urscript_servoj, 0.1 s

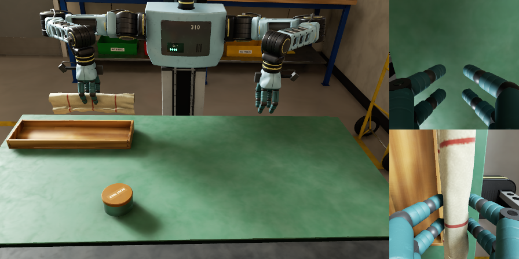R joints 121 87 -111 126 97 -96 -141, 365 -339 112, 0 1 -100, -100 -1 0, 24, tips 19 -18 131, 19 23 132, -19 21 132, -19 -19 132. L joints 110 59 -100 105 -78 94 45, 463 260 142, 0 0 -100, 100 0 0, 21, tips 19 19 131, 19 -18 131, -19 -19 131, -19 19 131. Torso joints 654. Base. Camera 1448 -42 706, -83 6 -56, 4 100 4
servoj([2.1105, 1.5226, -1.9415, 2.2038, 1.6931, -1.6837, -2.4652]) # right
rq_move(199) # right
set_thumb([0.019, -0.018, 0.131]) # right
set_index([0.019, 0.023, 0.132]) # right
set_middle([-0.019, 0.021, 0.132]) # right
set_ring([-0.019, -0.019, 0.132]) # right
servoj([1.9264, 1.0312, -1.7539, 1.8276, -1.3651, 1.6390, 0.7835]) # left
rq_move(208) # left
set_thumb([0.019, 0.019, 0.131]) # left
set_index([0.019, -0.018, 0.131]) # left
set_middle([-0.019, -0.019, 0.131]) # left
set_ring([-0.019, 0.019, 0.131]) # left
set_torso([0.654])
set_base([0.000, 0.000, 0.0000])

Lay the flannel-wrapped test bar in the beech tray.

servoj([2.1022, 1.6537, -1.9138, 2.1671, 1.6391, -1.7508, -2.6222]) # right
rq_move(234) # right
set_thumb([0.019, 0.000, 0.124]) # right
set_index([0.019, -0.008, 0.119]) # right
set_middle([-0.019, -0.008, 0.119]) # right
set_ring([-0.019, 0.010, 0.118]) # right
servoj([1.9261, 1.0325, -1.7545, 1.8285, -1.3665, 1.6386, 0.7831]) # left
set_thumb([0.019, 0.018, 0.131]) # left
set_ring([-0.019, 0.019, 0.132]) # left
set_base([0.000, 0.000, -0.0001])
